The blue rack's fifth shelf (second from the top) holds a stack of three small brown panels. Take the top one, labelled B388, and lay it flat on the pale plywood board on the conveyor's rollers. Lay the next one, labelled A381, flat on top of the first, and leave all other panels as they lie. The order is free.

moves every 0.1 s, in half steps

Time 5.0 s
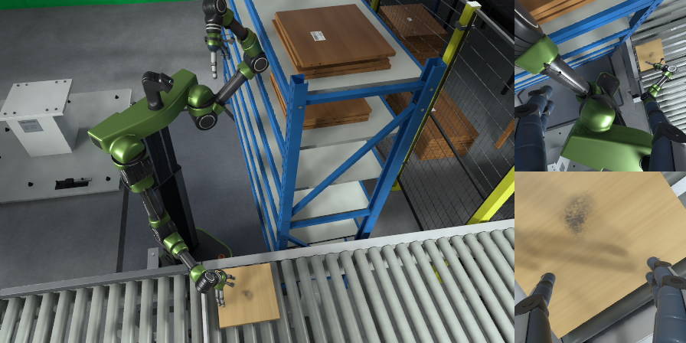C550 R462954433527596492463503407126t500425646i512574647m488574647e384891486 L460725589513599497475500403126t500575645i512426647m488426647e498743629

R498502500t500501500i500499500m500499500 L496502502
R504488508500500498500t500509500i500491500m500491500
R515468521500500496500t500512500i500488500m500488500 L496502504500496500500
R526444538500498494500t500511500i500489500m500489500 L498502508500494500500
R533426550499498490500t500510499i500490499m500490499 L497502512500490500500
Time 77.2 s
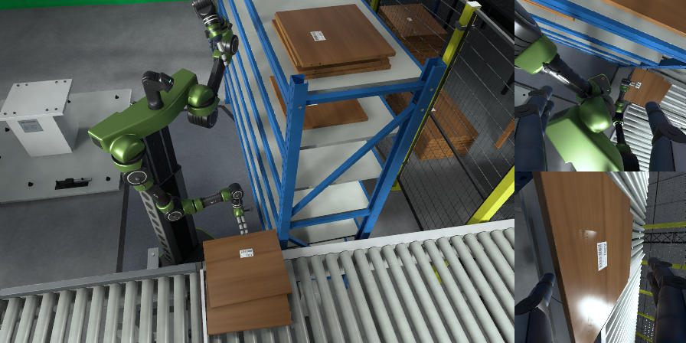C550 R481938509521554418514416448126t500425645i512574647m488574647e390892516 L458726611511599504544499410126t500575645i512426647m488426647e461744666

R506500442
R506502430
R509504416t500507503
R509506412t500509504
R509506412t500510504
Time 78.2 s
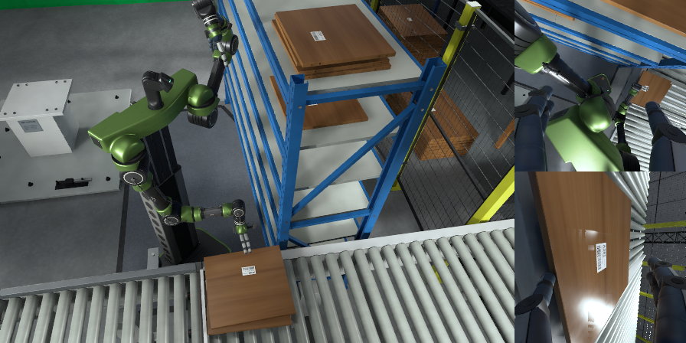C550 R485938481521555419514416447126t500425646i512574647m488574647e390892509 L458726611511599504544499410126t500575645i512426647m488426647e461744666

R505502454
R504500462
R502500468
R499502476
Rt500506502
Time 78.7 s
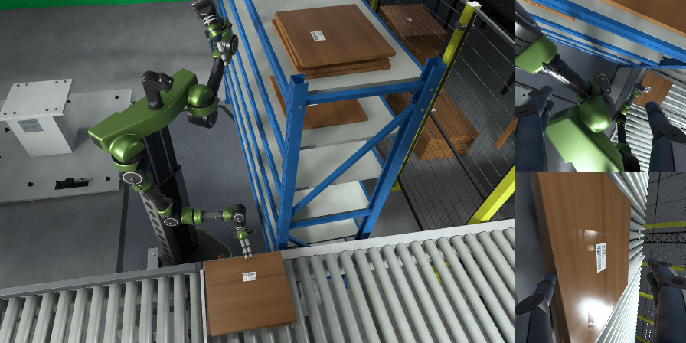C550 R486938474521554419514416447126t500426646i512574647m488574647e390892508 L458726611511599504544499410126t500575645i512426647m488426647e461744666

R496502502
R493500520
R489488551
R485470583t500503501
R482448603t500496498
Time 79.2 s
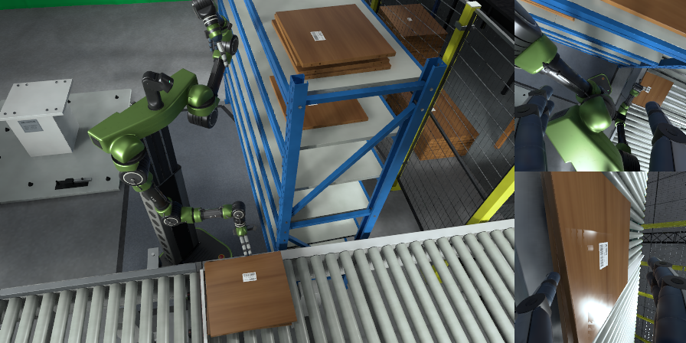C550 R485936481522554418514416448126t500431648i512574647m488574647e389892510 L458726610511599504544499410126t500575645i512426647m488426647e461744666

R479432607t500494498
R480418603
R482412597t500497499
R485430573500500500500
hold
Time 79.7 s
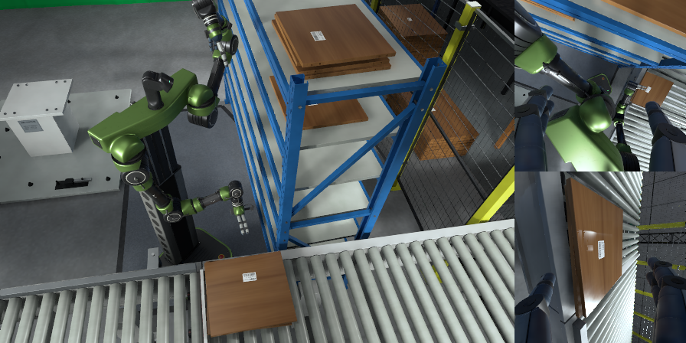C550 R482920502522553418514415448126t500425646i512574647m488574647e390892515 L458726611511599504544499410126t500575645i512426647m488426647e461744666

R495486514
hold
hold
hold
hold
hold
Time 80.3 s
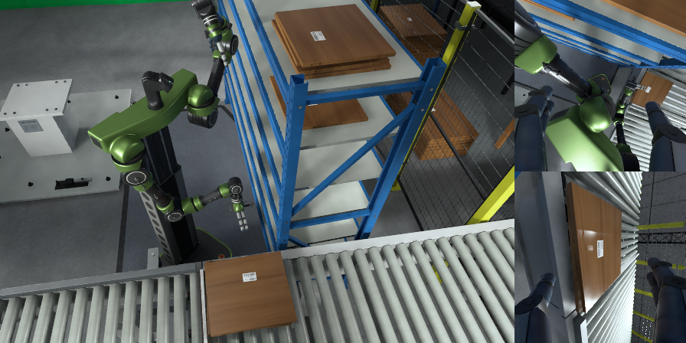C550 R481918504522553418514415448126t500425646i512574647m488574647e391892515 L458726611511599504544499410126t500575645i512426647m488426647e461744666

R500502502
hold
hold
hold
hold
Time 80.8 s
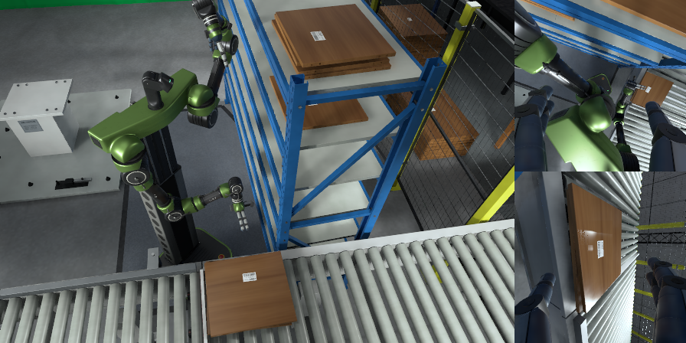C550 R482918504522553418514415448126t500425646i512574647m488574647e391892515 L458726611511599504544499410126t500575645i512426647m488426647e461744666

hold
hold
hold
hold
hold
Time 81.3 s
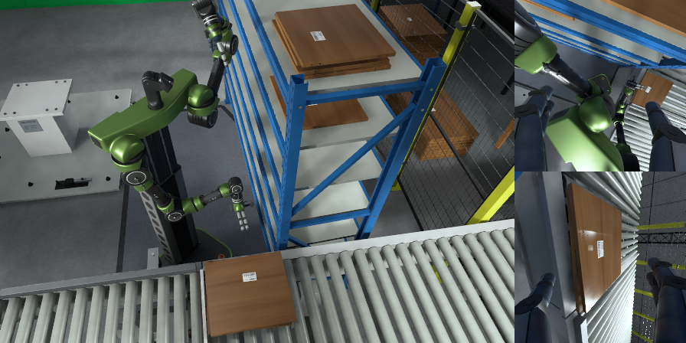C550 R482918504522553418514415448126t500425646i512574647m488574647e391892515 L458726611511599504544499410126t500575645i512426647m488426647e461744666

done
